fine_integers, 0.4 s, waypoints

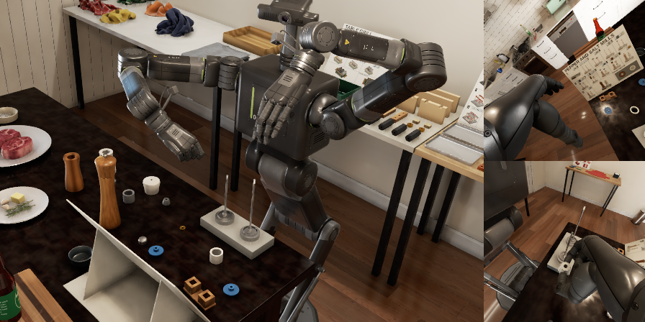R 310 -87 211, -43 -4 -90, -9 100 0, 9, tips 17 30 107, 18 63 108, 7 45 63, -10 43 56, -22 42 51. L 398 278 490, 0 0 -100, -100 0 0, 96, tips 15 12 123, 21 -106 124, 4 -106 125, -13 -107 122, -28 -104 102. Base. Camera 1269 932 1056, -65 -56 -52, -68 73 7
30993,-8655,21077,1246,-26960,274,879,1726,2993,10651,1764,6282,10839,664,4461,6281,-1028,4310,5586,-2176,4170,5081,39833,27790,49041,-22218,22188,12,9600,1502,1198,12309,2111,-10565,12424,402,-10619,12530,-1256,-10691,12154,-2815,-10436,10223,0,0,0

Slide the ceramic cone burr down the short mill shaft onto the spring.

31395,1699,21081,3105,-26898,709,0,1724,3493,10349,1962,5385,10437,660,4444,6368,-990,4286,5595,-2128,4170,5145,39858,27869,49052,-22234,22211,-5,9600,1501,1197,12309,2112,-10565,12424,402,-10619,12530,-1257,-10691,12154,-2816,-10436,10223,-18,48,-4
